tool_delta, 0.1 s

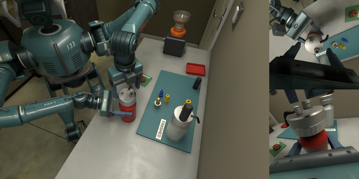R -24 563 372, 97 22 0, 0 0 -100, 75. L -31 453 373, 0 100 0, 87 1 50, 86. Base. Camera 1502, 0 77 64, 100 0 0

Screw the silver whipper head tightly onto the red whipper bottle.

R497500501500499500488 L500500500500500442500 B500500500
